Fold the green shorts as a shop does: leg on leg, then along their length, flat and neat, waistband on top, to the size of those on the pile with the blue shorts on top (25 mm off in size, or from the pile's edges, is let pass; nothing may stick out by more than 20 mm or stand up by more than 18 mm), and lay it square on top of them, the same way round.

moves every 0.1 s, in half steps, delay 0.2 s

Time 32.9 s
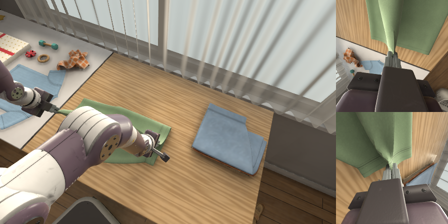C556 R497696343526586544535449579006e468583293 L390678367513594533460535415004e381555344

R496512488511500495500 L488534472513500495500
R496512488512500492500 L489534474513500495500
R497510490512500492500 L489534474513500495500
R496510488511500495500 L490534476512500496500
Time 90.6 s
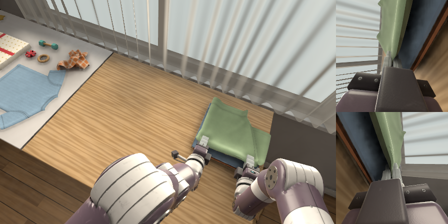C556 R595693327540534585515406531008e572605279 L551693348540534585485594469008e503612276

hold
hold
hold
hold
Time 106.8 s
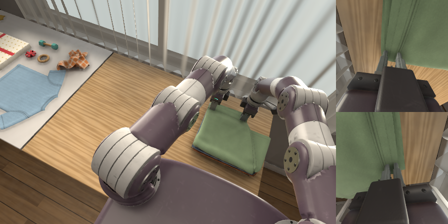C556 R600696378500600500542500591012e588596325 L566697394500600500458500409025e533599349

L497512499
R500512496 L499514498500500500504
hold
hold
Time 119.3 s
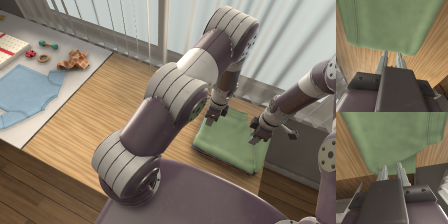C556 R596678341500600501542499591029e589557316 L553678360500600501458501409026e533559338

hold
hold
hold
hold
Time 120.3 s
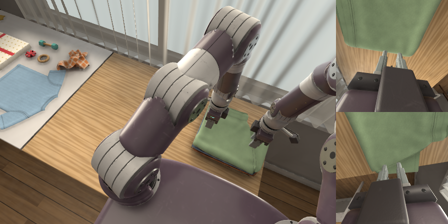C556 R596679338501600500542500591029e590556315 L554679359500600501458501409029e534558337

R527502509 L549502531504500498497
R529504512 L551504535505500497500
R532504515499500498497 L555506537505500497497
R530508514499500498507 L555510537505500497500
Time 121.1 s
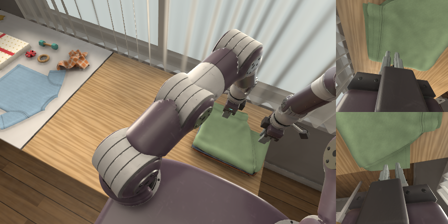C556 R608681344500600500542500591020e597561315 L575682373502600505458506409013e541572338

R518522509 L531524522507500496500
R513522507 L524524517
R509524504500500500497 L515524512505500497500
R504522503500500500507 L508522507
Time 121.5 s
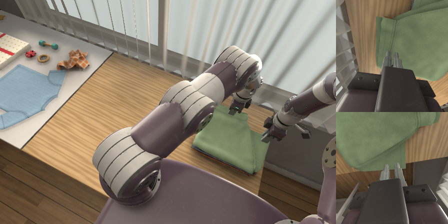C556 R614686347499600500542500591017e601567316 L584686379504599509458510410009e543583339

R501520502 L504520504503500496503
R499516498 L503516501503500496503
R499512498 L500512500504500498496
hold
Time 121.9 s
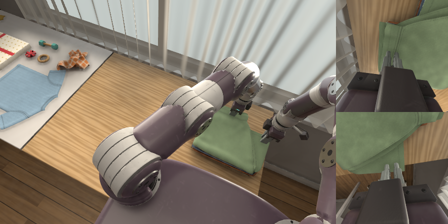C556 R615691347499600500542501591014e602573317 L587692382505599511458513410012e544590339

hold
hold
hold
hold
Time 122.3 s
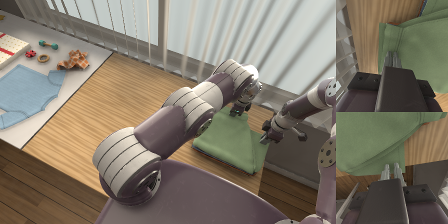C556 R615693347499600500542500591014e602574318 L587693382506599513458514410006e544592338

L497500499
R499502498 L497502499
R497504499 L497504499
R497504499 L497504499
R497502499 L497506499
R499502498 L497506499
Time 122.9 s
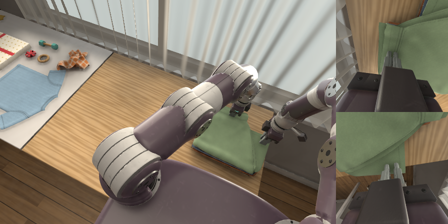C556 R615694347499600500542500591014e602575318 L587694382506599513458514410006e544592338

R499502498 L499506498
R499504498 L500504500500500500497
R497504499 L497504499
R497504499 L497506499500500500507
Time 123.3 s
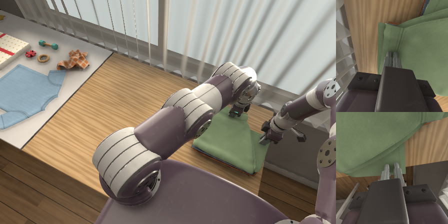C556 R615695347499600500542500591014e603576318 L587696382506599513458514410006e544594338

R497502499 L497506499
R499502498 L497508499
R499504498 L496506497
R499504498
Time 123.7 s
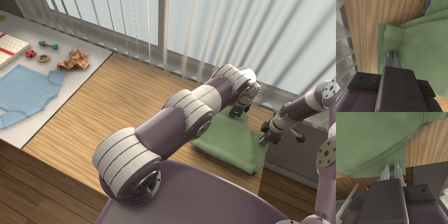C556 R615696347499600500542500591014e603577318 L587696382506599513458514410004e544596338

R498504501
hold
R499502498
hold
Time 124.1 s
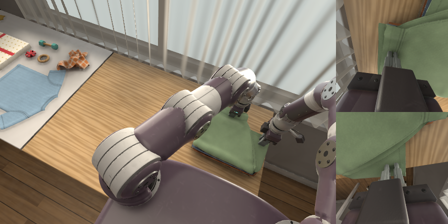C556 R615697347499600500542500591014e603578318 L587696382506599513458514410004e544596338

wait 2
R498502501
R499502503
R500502504
R499502507
R499502507
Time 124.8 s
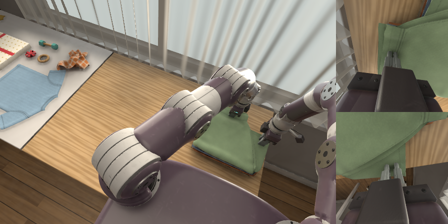C556 R615697348499600500542500591014e603578319 L587696382506599513458514410004e544596338

R500502504
R501502506
R501502506
R499502507
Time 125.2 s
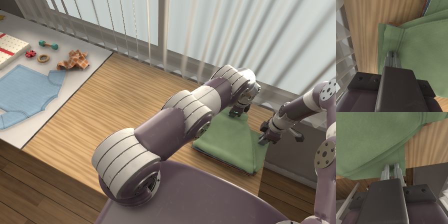C556 R615697348499600500542500591014e603579319 L587696382506599513458514410004e544596338

R500502509
hold
R501500506
R502502508
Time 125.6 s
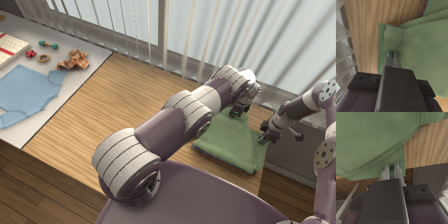C556 R615697349499600500542501591014e602579319 L587696382506599513458514410004e544596338

R500502509
hold
hold
hold
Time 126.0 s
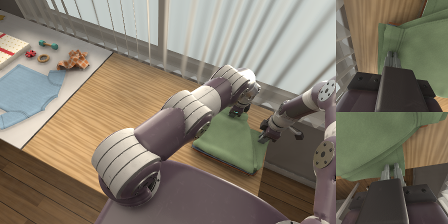C556 R616697351499600500542501591014e602580319 L587696382506599513458514410004e544596338

hold
L496506496
L496506493
L495506491
L495508491
L495508491
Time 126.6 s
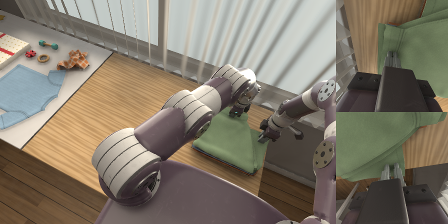C556 R616697351499600500542501591014e602580319 L587696382506599513458515410004e544596338

L495506489
hold
L495508491
L495508491
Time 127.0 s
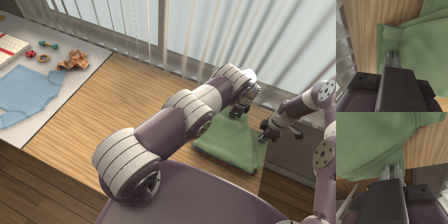C556 R616697351499600500542501591014e602580319 L587697381506599513459515410004e544595338

L495506489
hold
L495508491
hold
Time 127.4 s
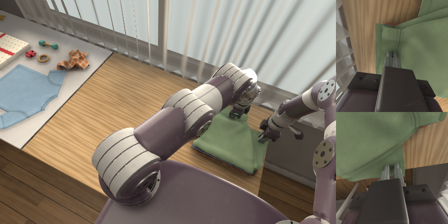C556 R616697351499600500542501591014e602580319 L587697381506599513458515410004e545594338

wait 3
L496508497
L497506499
L497506499
L498506501
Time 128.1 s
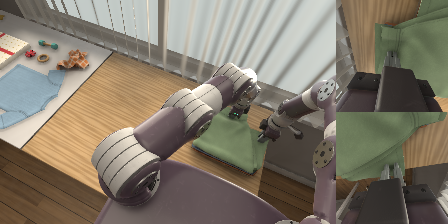C556 R616697351499600500542500591014e602580319 L587697381506599514458515410004e545594338

L499506503
L500506504
L500504504
R500504500 L501504506
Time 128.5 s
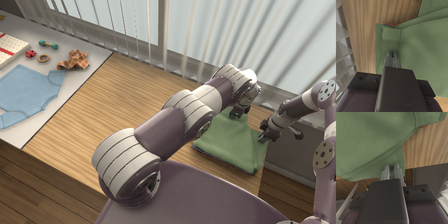C556 R616697351499600500542500591014e602580319 L587697381506599513458514410004e544595338

L501504506
L500504504
R500502500 L500504504
L501504506
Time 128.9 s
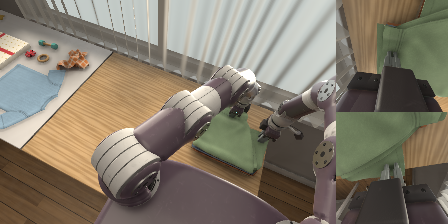C556 R616697351499600500542500591014e602580319 L587696382506599512458514410004e544597338

L501504506
L500504504
L501504506
L501504506
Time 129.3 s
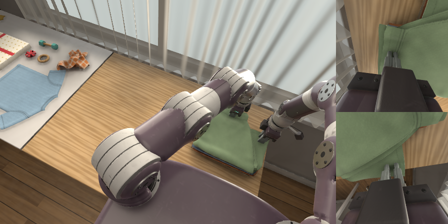C556 R616697351499600500542500591014e602580319 L588696383506599512458514410004e544598338

L501504506
R498504501 L501502506
hold
R500502500
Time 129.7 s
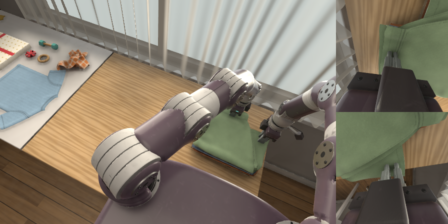C556 R616697351499600500542500591014e602580319 L588696384505599512458513410004e544599339

L498504501
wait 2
R498498501 L497496499
R498492501 L496486497500500500504
R498484501 L494474496
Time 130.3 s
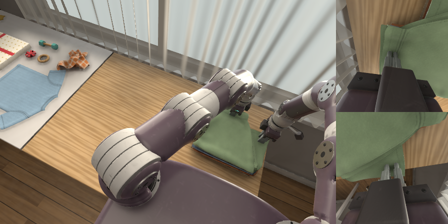C556 R616697351499600500542500591014e602580319 L588696384506599512458514410004e544600339

R497474499 L491464491498500501500
R495468498 L486458485
R493466499 L478456479498500501500
R491466500 L471454474496500502500
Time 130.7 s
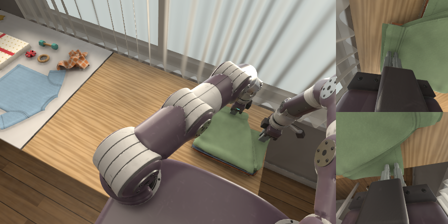C556 R616694351499600500542500591014e602577319 L588692384505599512459513410007e544592339

R490464503 L464458469495500503503
R487462505 L454460463
R485462505 L447464457495500503500
R482462505499500498500 L441470449495500503500
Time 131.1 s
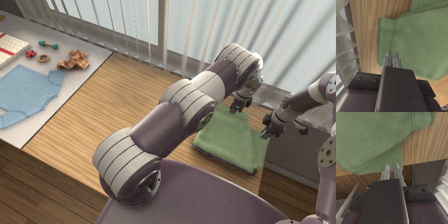C556 R614687352499600500542500591014e600570318 L582683379505599510458511410009e542578338

R480466505 L436478445495500503500
R479468506 L433484442495500503500
R476472505 L435492443495500503503
R476476505 L435498443495500503500
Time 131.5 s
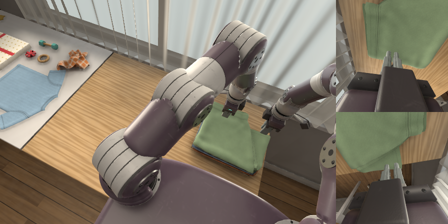C556 R611680353500600500542500591014e597564317 L572677370504600508458509410009e538563336

R476480505 L439504446495500503500
R478484505 L447508453495500503500
R479486504 L456510457
R479488504 L463514463496500502500
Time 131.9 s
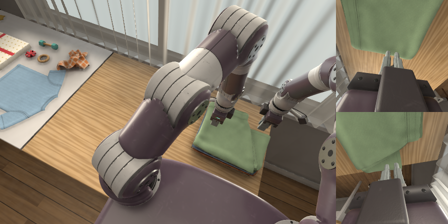C556 R606674354500600500542500591014e593560316 L558676358503600505458506409012e534556334

R480492501 L470514468496500502505
R484496499 L477514476496500502500
R487496500 L482512482
R489498501 L488510486498500501497
